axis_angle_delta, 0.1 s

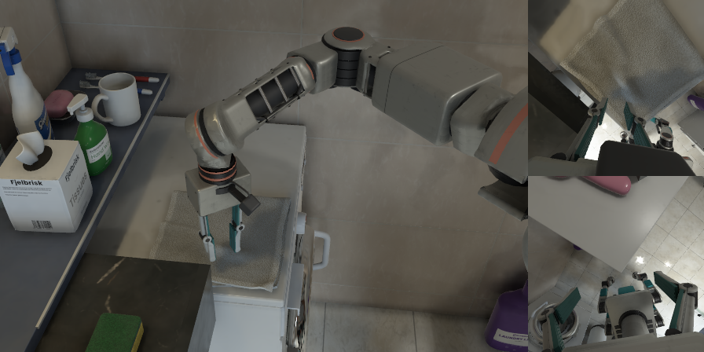R 495 19 899, 0 0 -100, 0 -100 0, 144. L -251 605 824, -1 1 -100, 98 -17 -1, 37. Camera -626 -19 1596, 46 61 -64, 79 -61 -1

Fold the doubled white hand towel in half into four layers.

right position: 0.0 0.0 0.0
left position: 2.4 -1.6 -0.2; rotation: -0.03 -0.03 -1.00 11.5
